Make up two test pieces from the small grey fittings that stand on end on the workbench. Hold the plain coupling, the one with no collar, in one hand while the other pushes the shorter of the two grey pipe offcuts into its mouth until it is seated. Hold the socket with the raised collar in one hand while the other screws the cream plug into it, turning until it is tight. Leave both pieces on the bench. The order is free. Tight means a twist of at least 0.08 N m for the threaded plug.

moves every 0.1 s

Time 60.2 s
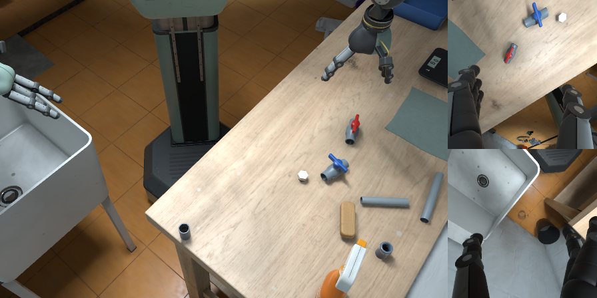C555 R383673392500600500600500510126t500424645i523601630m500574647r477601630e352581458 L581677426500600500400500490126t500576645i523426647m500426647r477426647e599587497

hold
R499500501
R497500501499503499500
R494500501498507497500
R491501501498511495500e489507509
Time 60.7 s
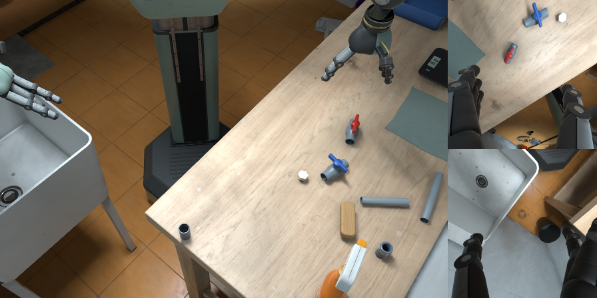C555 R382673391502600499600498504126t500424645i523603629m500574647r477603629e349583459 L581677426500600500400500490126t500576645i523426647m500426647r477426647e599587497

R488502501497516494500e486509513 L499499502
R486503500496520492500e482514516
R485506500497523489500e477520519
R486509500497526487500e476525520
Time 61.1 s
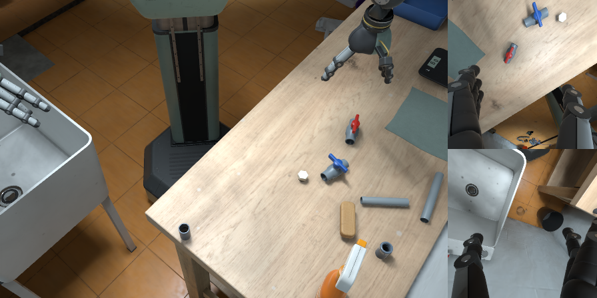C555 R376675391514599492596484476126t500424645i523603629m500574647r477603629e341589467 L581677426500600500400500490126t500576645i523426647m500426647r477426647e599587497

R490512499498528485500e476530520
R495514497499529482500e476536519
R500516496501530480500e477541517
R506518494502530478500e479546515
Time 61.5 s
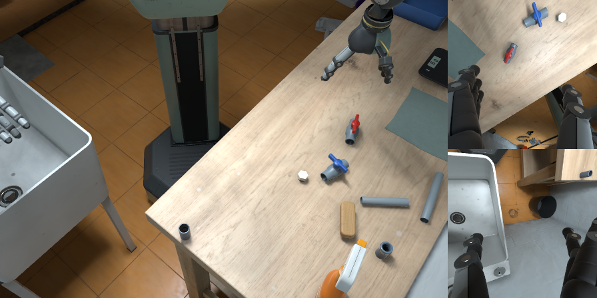C555 R374681389534592481569462438126t500424645i523603629m500574647r477603629e330605476 L581677426500600500400500490126t500576645i523426647m500426647r477426647e599587497

R514520492504528476500e483549510
R523520489506527475500e488552503
R532518487509525474500e491555498
R539514486510521474500e496553493
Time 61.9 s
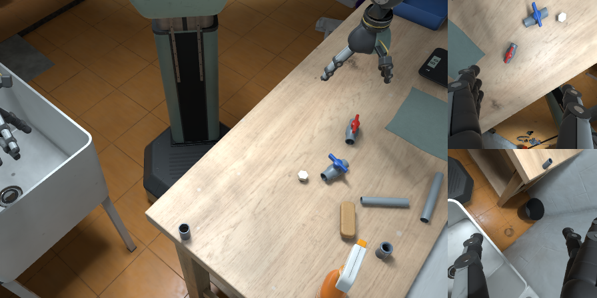C555 R385689383557577471521452415126t500424645i523603629m500574647r477603629e324628478 L581677426500600500400500490126t500576645i523426647m500426647r477426647e599587497

R544511486511518475500e501550490
R550508486512516476500e504547484
R552502486512512478500e508541480
R553499489512509479500e511540478
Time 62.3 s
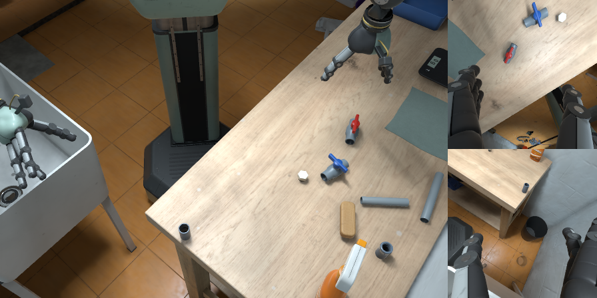C555 R406691377575559468485469406126t500424645i523603629m500574647r477603629e326648471 L581677426500600500400500490126t500576645i523426647m500426647r477426647e599587497

R549496491511507482500e512533480
R547494494511505484500e513528479
R542493496510503486500e512521481
R534493497508502489500e511516484
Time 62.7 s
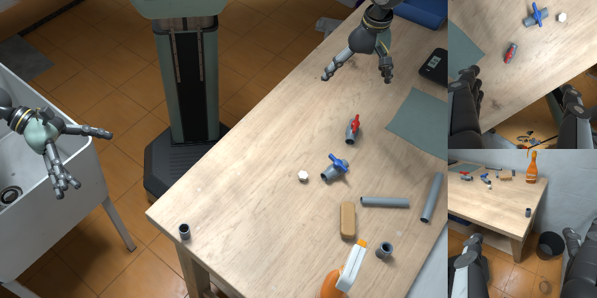C555 R427689373585544471472491404126t500424645i523603629m500574647r477603629e331660463 L581677426500600500400500490126t500576645i523426647m500426647r477426647e599587497

R526493498506502492500e509512487
R518495500504501495500e506508492
R508498502
R502498501
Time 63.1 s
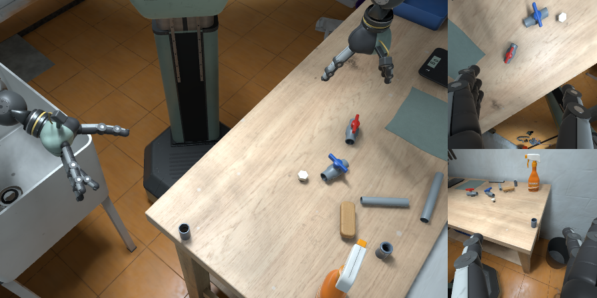C555 R435687373588539473471500404126t500424645i523603629m500574647r477603629e334663459 L581677426500600500400500490126t500576645i523426647m500426647r477426647e599587497

hold
hold
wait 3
R499499503
hold
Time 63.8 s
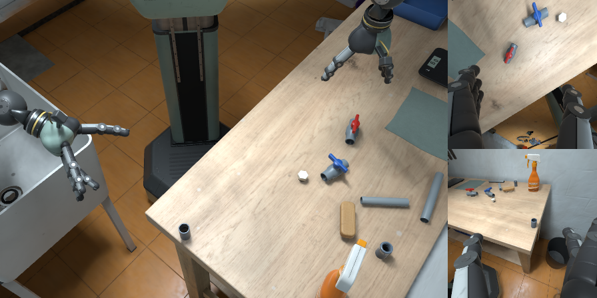C555 R435687373588539473471500404126t500424645i523603629m500574647r477603629e334663459 L581677426500600500400500490126t500576645i523426647m500426647r477426647e599587497

hold
hold
hold
L501499501499499500500
L503499501499498500500
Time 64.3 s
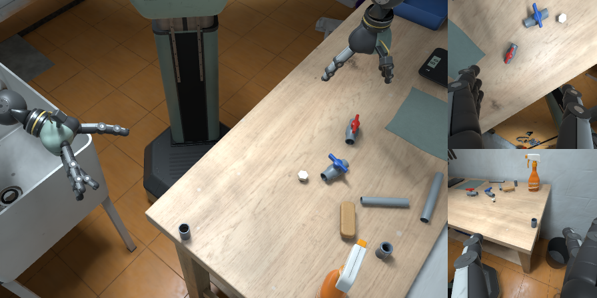C555 R435687373588539473471500404126t500424645i523603629m500574647r477603629e334663459 L582677426500600499401500489126t500576645i523426647m500426647r477426647e599587498

L505499501498496501500
L508498500497494501500
L511498499496492501500e503504508
R500499501 L512499499496490502500e504505510
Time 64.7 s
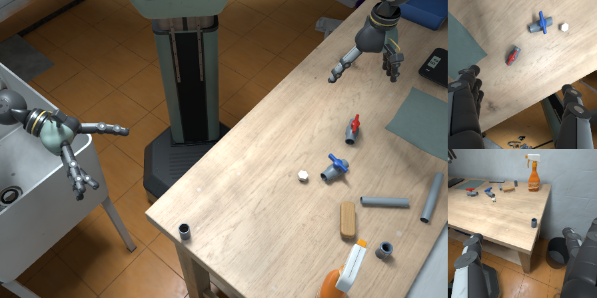C555 R435687373588539473471500404126t500424645i523603629m500574647r477603629e334663459 L585677426498600494402497479126t500576645i523426647m500426647r477426647e601589501

L513499499495489503500e506509512
L515499499495488503500
L516500499495486503500
L517502499494485504500
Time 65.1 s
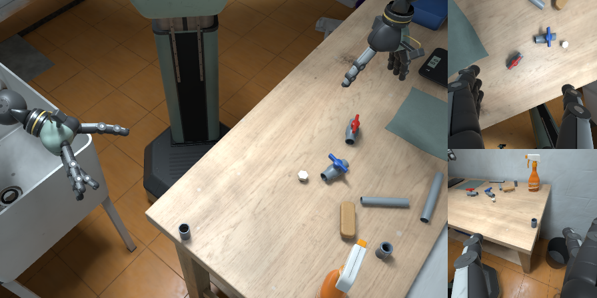C555 R435687373588539473471500404126t500424645i523603629m500574647r477603629e334663459 L592677424495599486409490461126t500576645i523426647m500426647r477426647e604595507

L517504497493484505500
L516505496494483506500
L514506495494484506500
L512508494494484507500e508525509
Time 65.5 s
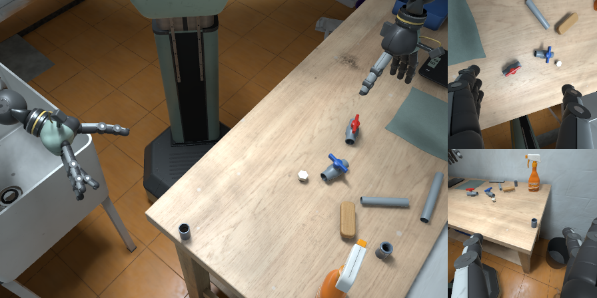C555 R435687373588539473471500404126t500424645i523603629m500574647r477603629e334663459 L599679422490596475422477441126t500576645i523426647m500426647r477426647e608604514

L511510492495483507500e509528506
L509512490495483508500e508529502
L506512487495485508500e507527499
L502512485496486509500e508531496
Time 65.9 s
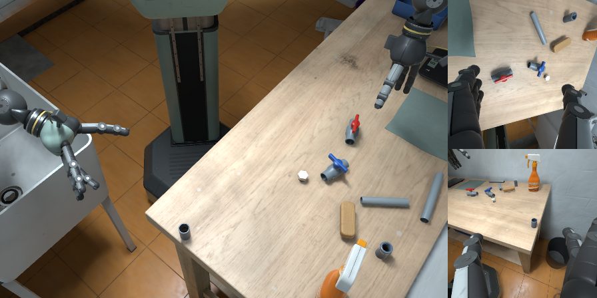C555 R435687373588539473471500404126t500424645i523603629m500574647r477603629e334663459 L603685416485593465443463427126t500576645i523426647m500426647r477426647e611616516

L499512482497486509500e507529490
L497512479497487508500e506528488
L494511477497487507500e505527485
L492508475498488507500e505524482
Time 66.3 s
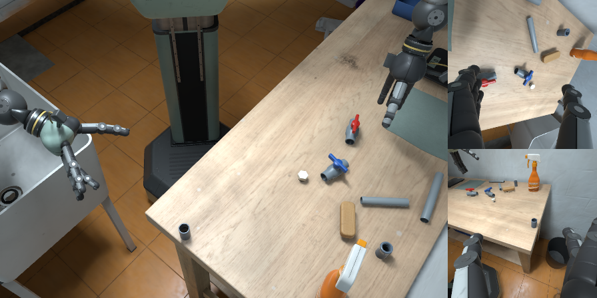C555 R435687373588539473471500404126t500424645i523603629m500574647r477603629e334663459 L601690406481589458463454419126t500576645i523426647m500426647r477426647e614629511

L490507474498490506500e502519478
L489506473498491506500
L488502473499492505500
Re501501498 L487500473499492504500e499510474
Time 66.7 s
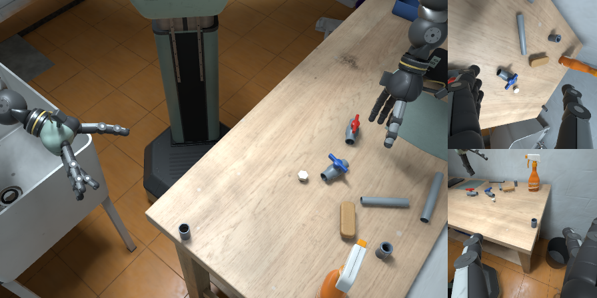C555 R435687373588539473471500404126t500424645i523603629m500574647r477603629e334663459 L596692394479587454479450416126t500576645i523426647m500426647r477426647e614636501

L487498473499492503500e500505475
L488495472499492502500e498502474
L488494474499494501500e498500475
L490492477499494500500e497497477
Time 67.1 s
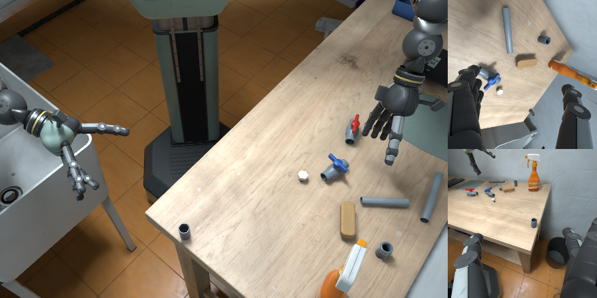C555 R435687373588539473471500404126t500424645i523603629m500574647r477603629e334663459 L592691382482585451489449415126t500576645i523426647m500426647r477426647e614637491

L492491479499494499500e497495479
L492490482499495499500e496495480
L494490483499495499500e495493482
L495490486499496499500e496491485
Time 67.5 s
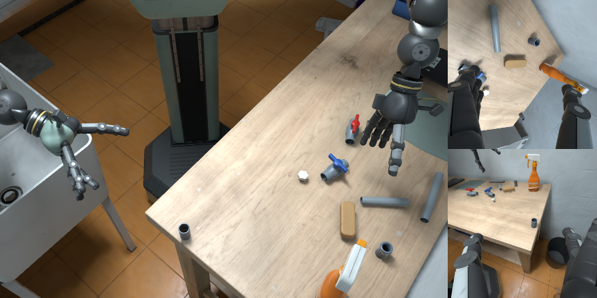C555 R435687373588539473471500404126t500424645i523603629m500574647r477603629e334663459 L589687373487585449495448415126t500576645i523426647m500426647r477426647e612635482

L496490488498497499500e496494487
L497491490499497499500e497495489
L499493493499497499500e497495491
L499493494499498499500e497494492
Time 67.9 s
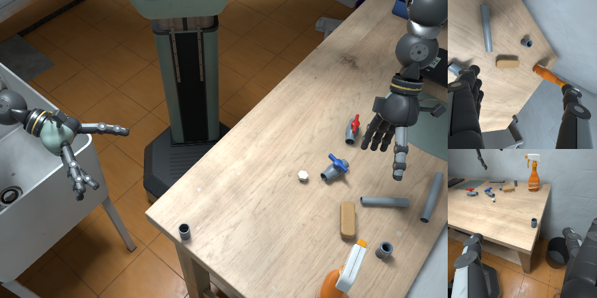C555 R435687373588539473471500404126t500424645i523603629m500574647r477603629e334663459 L588684369491584447498447415126t500576645i523426647m500426647r477426647e611632478

L499496497499498499500
L499497499
hold
hold
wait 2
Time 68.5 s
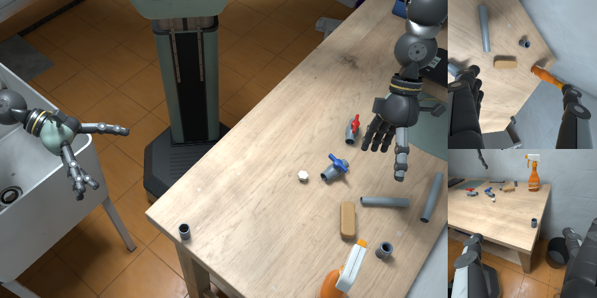C555 R435687373588539473471500404126t500424645i523603629m500574647r477603629e334664459 L588683368492584447499446416126t500576645i523426647m500426647r477426647e610631477

hold
L499498502
hold
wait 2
R501500500t500504500m500496500 L500500501501500500500t500496500i500504500m500504500r500504500
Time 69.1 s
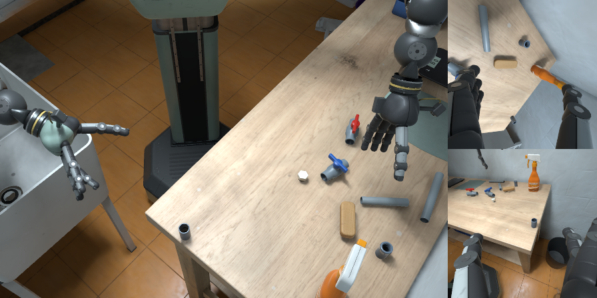C555 R435687373588539473471500404126t500425645i523603629m500574647r477603629e334664459 L588683368492584447499446416126t500576645i523426647m500426647r477426647e611631478

R503502500500501500500t500507500m500493500 L501502501502500500500t500493500i500508500m500508500r500508500
R505505498500502500500t500510500m500490500 L502505501503500499500t500490500i500510500m500510500r500510500
R507507497500502500500t500511500m500490500 L503508502504500499500t500489500i500510500m500510500r500510500
R509509496499503500500t500509500m500490500 L503510501504500499500t500491500i500510500m500510500r500510500
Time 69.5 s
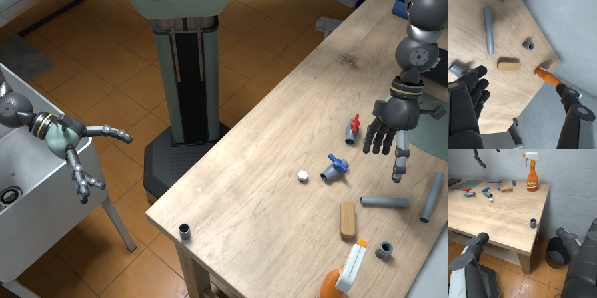C555 R438689371587539471468500405108t500436646i523603629m500562647r477603629e335666458 L589686368492587451498451413108t500564645i523438647m500438647r477438647e610631475

R510511495499504500500t500508499m500490499 L504511501505500499500t500492500i500511500m500511500r500511500
R511511495499503500500t500506499m500489499 L504511502506500499500t500494500i500511500m500511500r500511500
R511511495499503500500t500506500m500489500 L504511502506500499500t500494500i500511500m500511500r500511500
R511511495499504500500t500507500m500489500 L504512501506500498500t500493500i500511500m500511500r500511500
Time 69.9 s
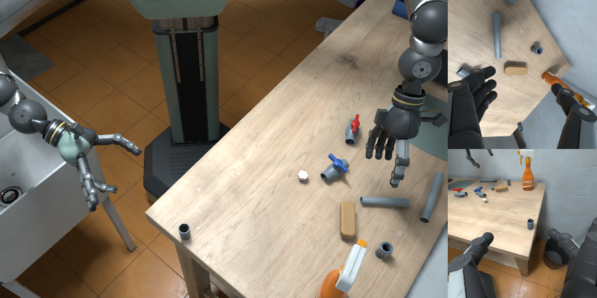C555 R443695368586539466463499407088t500443645i523603629m500549646r477603629e338670457 L591691368494591459497459409088t500557646i523451647m500451647r477451647e608631471

R511511495499504500500t500508500m500489500 L504511501505500498500t500492499i500511500m500511500r500511500
R510511495499503500500t500508500m500488500 L504511502505500499500t500491499i500512500m500512500r500512500
R511511495500503500500t500509500m500488500 L504512502506500499500t500491500i500512500m500512500r500512500e493495486
R511510495500504500500t500509500m500495500 L504512501506500499500t500490500i500512500m500512500r500512500e492495484
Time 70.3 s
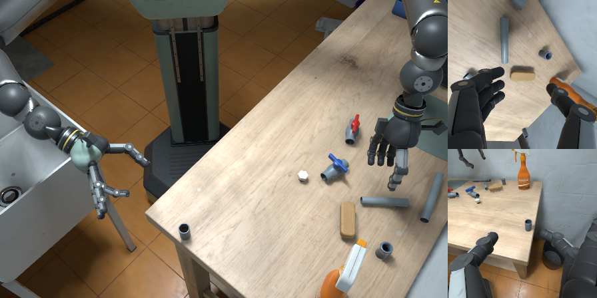C555 R448699365584538461459498409066t500452645i523603629m500535646r477603629e341675455 L593697369495594467497467406065t500548645i523465647m500465647r477465647e606630466

R511510495499504500500t500509500m500495500 L504511500505500499500t500490500i500511500m500511500r500511500e492495485
R510511495499503500500t500509500m500496500 L504512501505500499500t500490500i500505500m500505500r500505500
R511511495499503500500t500509500 L504511501506500498500t500490500i500504500m500504500r500504500
R511510495499504500500t500510500 L504511502506500498500t500489500e490496483
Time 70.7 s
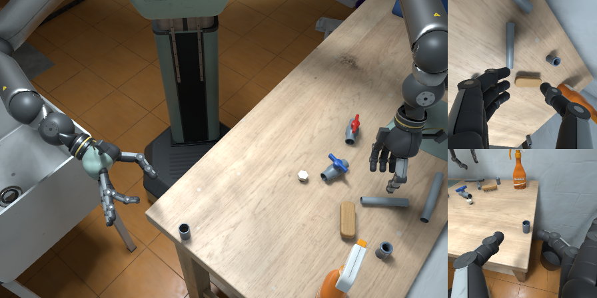C555 R453704363582538456454497411052t500461645i523603629m500532647r477603629e345680453 L595703369497597475496475403047t500537645i523473647m500473647r477473647e603629460

R511511495499504500500t500506499i500499501m500489498r500499501 L504512502506500499500t500492500i500501500m500501500r500501500e491495486
R511511495499503500500t500501500m500499500 L504511501505500499500t500493499i500505499m500505499r500505499e490496485
R510510495499503500500t500502500 L503511501505500499500t500498500i500501500m500501500r500501500e490500485
R510510495500503500500t500502500m500505501 L503511501505500499500t500496500e489499484
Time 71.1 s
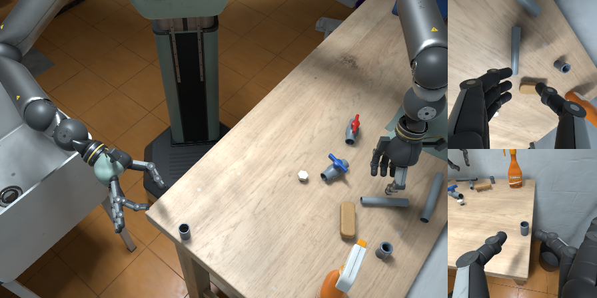C555 R457709360579537452449496414046t500465645i523602630m500529646r477602630e350685452 L597708369498599483496483402037t500531645i523475647m500475647r477475647e599627455

R510511495500503500500i500500499r500500499 L503512502505500499500t500497500e488499483
R510512495499503500500 L504512501505500498500i500499500m500499500r500499500e488501484
R509512496i500501499r500501499 L503512501505500499500e488501485
R508513496i500504496r500504496 L503512502505500499500e486500483
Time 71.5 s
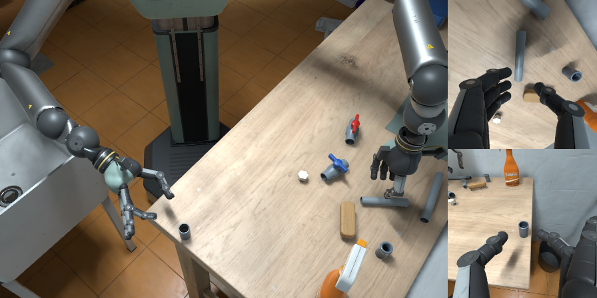C555 R462715357578537449447496415046t500467645i523600632m500531647r477600632e354689451 L599714369500600491496491401036t500528645i523474647m500474647r477474647e595627449

R508513497i500504496r500504496 L503512501504500499500e486500484
R506512497 L502510501504500499500e487504485
R505510497i500502498r500502498 L502508502504500499500
R504506498 L501505502
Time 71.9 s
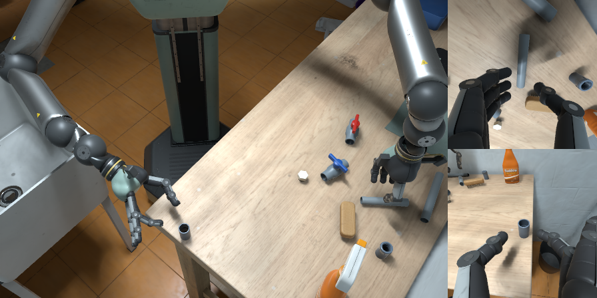C555 R465720355578537449447496415046t500467645i523599632m500531647r477599632e358692449 L600719369501600497495497400036t500528645i523474647m500474647r477474647e590628443

R502504500 L501503502501500499500
L500501501
R500500501
hold
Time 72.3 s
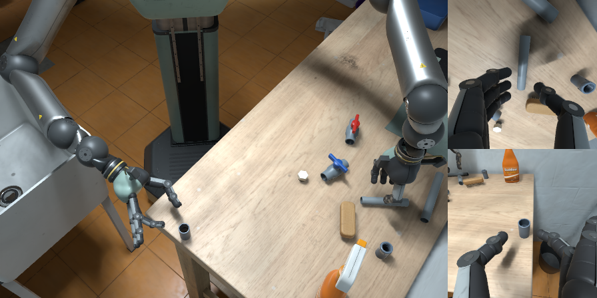C555 R465721355578537449447496416046t500467645i523599632m500531647r477599632e359693449 L601719369501600498495498400036t500528645i523474647m500474647r477474647e589629442

hold
R501502499 L500502502501500500500
R504505497500500501500 L500507502
R508509494 L500514501501500501500
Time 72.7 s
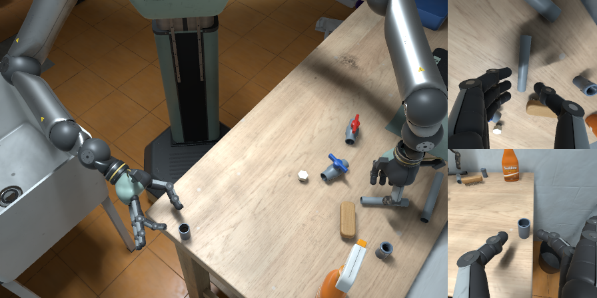C555 R467723353577538449447496416046t500467645i523599632m500531647r477599632e360693448 L601722369501600499495499400036t500528645i523474647m500474647r477474647e589630441

R510512491 L501518500501499501500
R512512491 L500519500501499501500
R512511492 L499517501501500501500
R511508493 L500514502
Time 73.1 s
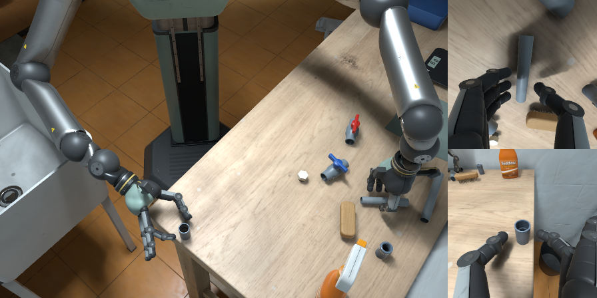C555 R472728349577538449447496416046t500467645i523599632m500531647r477599632e367696445 L601730369499600501496501400036t500528645i523474647m500474647r477474647e586635438

R509505494 L499512502
R507503496 L499509502
R504502498 L499505501
hold
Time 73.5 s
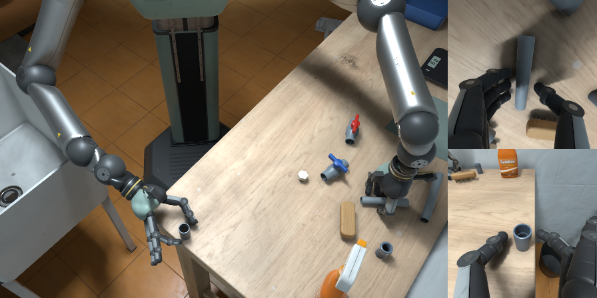C555 R475730347577538449447496416046t500467645i523599632m500531647r477599632e371697443 L601734369499600500496500400036t500528645i523474647m500474647r477474647e585637437

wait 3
Rt500502500m500498500 Lt500498500i500502500m500502500r500502500
Rt500505500m500495500 Lt500495500i500506500m500506500r500506500
R499500501t500509500m500491500 Lt500491500i500509500m500509500r500509500
Rt500511500m500489500 Lt500490500i500505500m500505500r500505500
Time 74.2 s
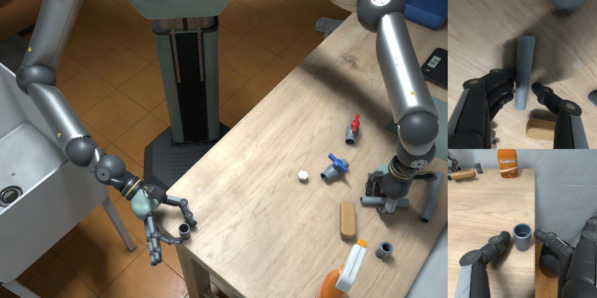C555 R475730347577538449446496416035t500472645i523599632m500525647r477599632e371697443 L601734369499600500496500400025t500523645i523480647m500480647r477480647e585637437

Rt500512500m500489500 Lt500495500i500506500m500506500r500506500
Rt500507498m500490497r500502498 Lt500495500i500505500m500505500r500505500
Rt500517493i500499500m500475489r500499500 Lt500493498i500505499m500505499r500505499
Rt500525488i500497502m500462478r500497502 Lt500483493i500508497m500508497r500508497
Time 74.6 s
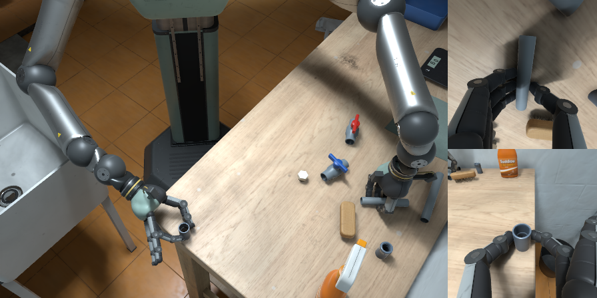C555 R475730347577538449446496416022t500479644i523597634m500518646r477597634e371697443 L601734369499600500496500400018t500519645i523483647m500483647r477484647e585637437

Rt500528487i500495504m500461477r500496503 Lt500479490i500510496m500510496r500510496
R499498501500501500500t500527487i500496503m500460477r500496503 L499497502t500482492i500508497m500508497r500508497
Ri500497502r500498502 L499493502499500499500t500483493i500509497m500509497r500509497
R499498501r500499501 L499486502
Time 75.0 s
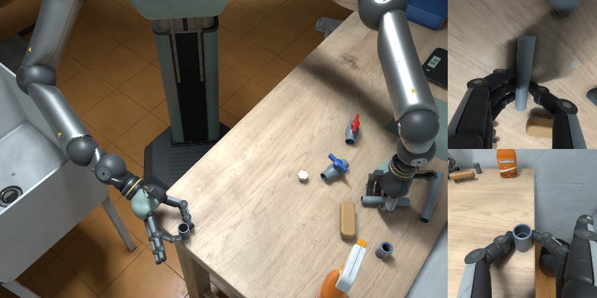C555 R475730347577538448446496416021t500480644i523589640m500518646r477590639e371697443 L601733369500600500496500400016t500518644i523484647m500484647r477484647e586637438

Ri500499500 L498479502t500484494
R499497501 L491473501498500502500
R499497501 L484470500498500504500
R500496501 L474470500499500507500e499483501
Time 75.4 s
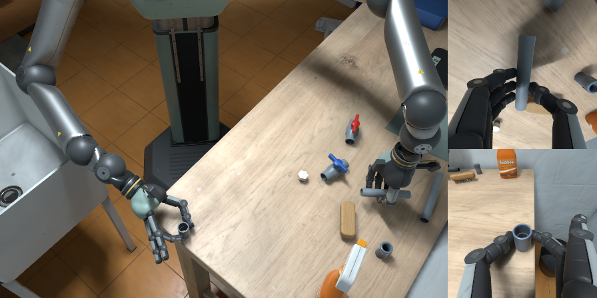C555 R475729347577538448446496416020t500480644i523584643m500518646r477589640e371697443 L597721368496600497496497400016t500518645i523484647m500484647r477484647e589631441

R500496501 L464472499500500511500t500485494e496484498
R499497501 L458476498501500514500e495486497
R498497501r500499500 L455479498501499516500r500508497e493490495
R499497501 L453480498501499517500
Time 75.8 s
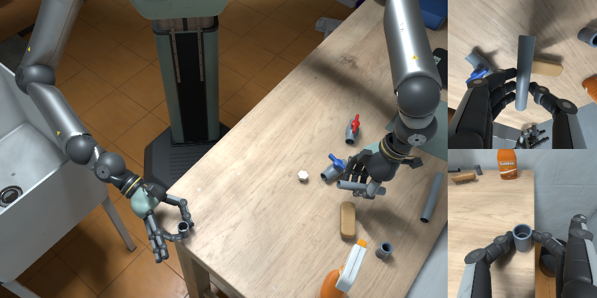C555 R475728347577538448446496416020t500480644i523584643m500518646r477588641e371697443 L578711367475597498497497400016t500518645i523484647m500484647r477484647e588624442

R500497501 L454481498501500517500
R500496501 L452482498501500518500e496499496
R500496501 L452484497501499519500
R500496501 L453485496501499520500
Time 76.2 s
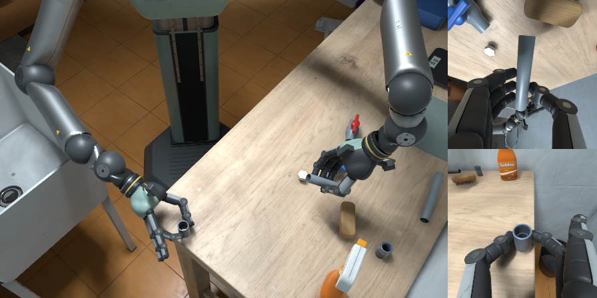C555 R475727347577538448446496416020t500480644i523584643m500518646r477584643e370697443 L556704365449586499499498400016t500518645i523484647m500484647r477484647e588624441

R501495501500499500500 L452488496500500522500
R501494502 L452490495500500522500
R502494502e500495495 L451490495500499523500
R503495502500499500500e501495495 L452490495500499523500
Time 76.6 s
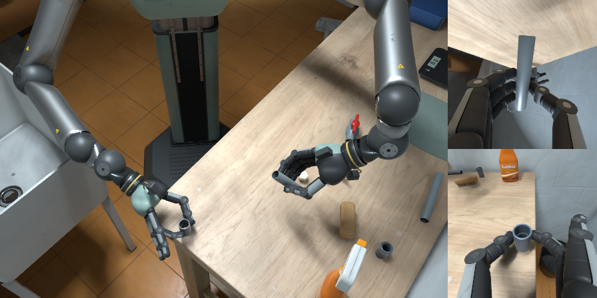C555 R476725347577538449447496416020t500480644i523584643m500518646r477584643e370696442 L535699362424565499500498400016t500518645i523484647m500484647r477484647e588633440

R503495503500498500500 L453491496500499523500
R504497504500497500500 L455494495500499524500
R505498503 L457495493500498525500
R505499503500497500500 L462498491500498525500
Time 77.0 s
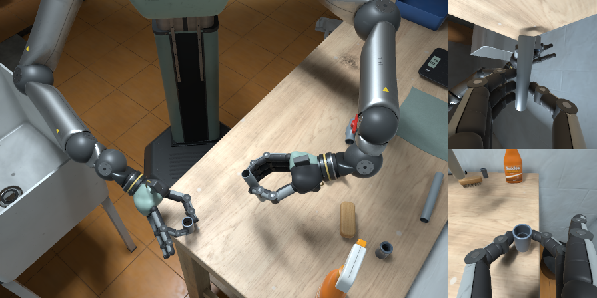C555 R478724349579538452450496414020t500480644i523584643m500518646r477584643e371695441 L515695359406534498502499400016t500518645i523484647m500484647r477484647e587647440

R505499503500497500500 L464500491500499526500
R505499503500497500500 L466501491500499526500
R505499503500497500500 L467502491500498526500
R505499503500497500500 L470504492499498524500
